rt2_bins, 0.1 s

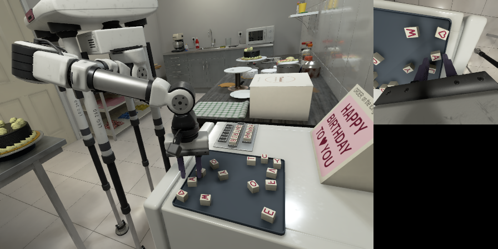R 651 -112 49, -1 0 -100, -75 -66 1, 34. Base. Camera 989 -406 409, -68 60 -42, 70 70 -12

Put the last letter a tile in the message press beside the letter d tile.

0 128 128 128 128 128 128 176 128 128 128
